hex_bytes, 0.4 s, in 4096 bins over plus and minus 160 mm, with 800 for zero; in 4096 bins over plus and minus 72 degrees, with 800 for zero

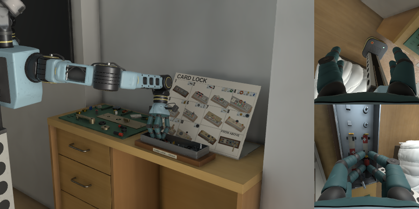R 4 559 1503, -8 92 -38, -62 -34 -71, 4, tips 19 -10 131, 19 10 131, -19 8 130, -19 -10 131. L -744 356 1985, 0 100 0, 98 0 -17, 112, tips 19 66 131, 19 -66 131, -19 -66 131, -19 66 131. Base. Camera 613, 0 27 96, 100 0 0

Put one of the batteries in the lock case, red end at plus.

801805801800800800F6A80080080080080080080081E80E8007F3803800800800800800800000800800800800800800800800800800800800800800800
